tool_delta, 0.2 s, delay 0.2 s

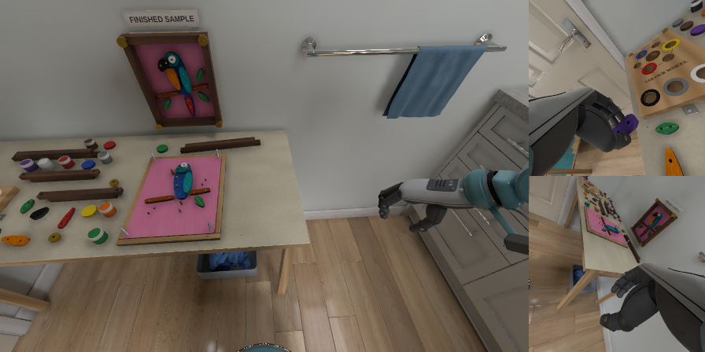R 290 409 238, 0 100 0, -77 0 64, 44, tips 15 17 125, 23 75 125, 6 76 126. L -728 454 208, 0 100 0, 90 0 43, 24, tips 15 -26 125, 24 -65 125, 6 -66 125. Base. Head 0 49. Camera 555, 0 75 66, 100 0 0

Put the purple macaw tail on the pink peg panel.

R500500500t500500500i500499500m500500500 L500499500500500500485t501496499i500502500m500500499 B502442531 E500500
